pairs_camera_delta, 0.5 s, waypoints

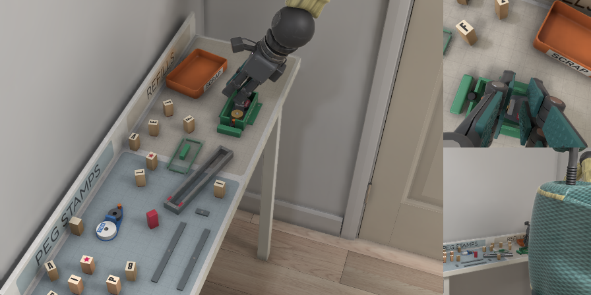R 35 -131 1528, -47 49 73, 34 -67 66, 18. Camera 1068, 0 -70 -71

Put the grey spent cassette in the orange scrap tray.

position x=+2 y=+17 z=+22 rotation rx=+0.0 ry=-0.5 rz=+0.3
